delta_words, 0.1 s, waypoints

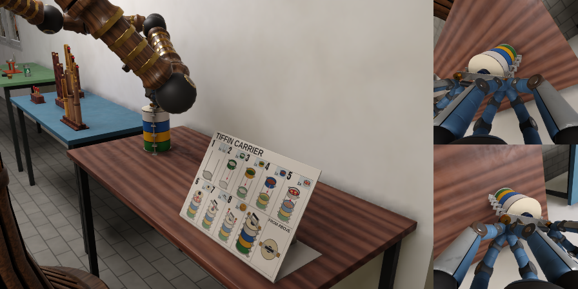R -223 355 1498, -4 95 31, 48 -25 84, 4, tips 0 -12 179, 8 0 178, 0 11 179, -9 0 178. L -243 355 1637, 4 95 -30, -67 25 70, 8, tips 0 15 178, 8 1 176, 0 -13 178, -10 1 178. Base. Camera 581, 0 34 94, 100 0 0

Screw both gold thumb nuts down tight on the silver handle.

R left 1 up 4 away 1 tipaway 0 close 4t500510494i487500492m500484491r513500492 L left 1 down 3 near 1 cw 12 tipright 4 close 8t500491495i485499491m500516490r516499490 B500500500
